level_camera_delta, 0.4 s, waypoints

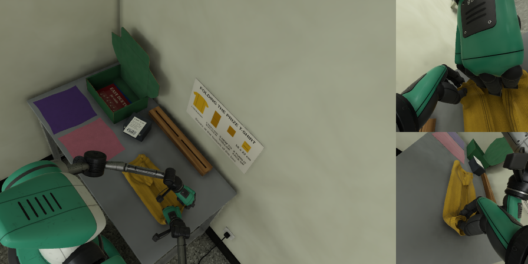R 149 1487 474, 8 99 12, -38 -8 92, 0, tips 14 44 122, 21 57 126, 4 56 125, -13 52 122, -28 54 109. L 225 1483 549, 9 99 9, -85 3 53, 1, tips 17 -43 122, 21 -60 125, 4 -59 125, -13 -54 122, -27 -56 109. Base. Camera 1534, 16 82 54, 98 -19 0

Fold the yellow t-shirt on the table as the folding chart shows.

R486480516493501497500t502509497i500491497m500496498r500500500l500500500 L487480516497501496499t500491497i499510497m500504498r500500499l500500500 B500501500
